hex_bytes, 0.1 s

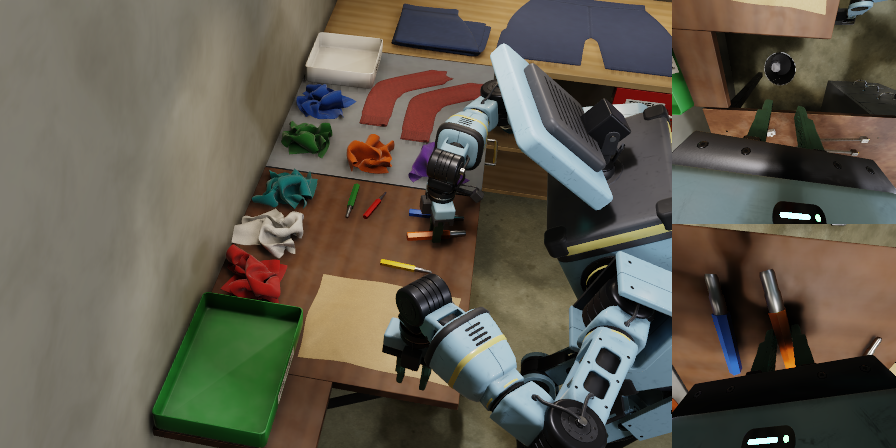R 279 1372 1512, -1 100 0, 11 0 -99, 22. L 170 1216 946, -1 100 0, 93 0 -36, 32. Base. Camera 1387, 2 67 75, 100 -3 0

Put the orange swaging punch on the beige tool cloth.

7E881F7808057FF819D94800800800800800800B56800800800
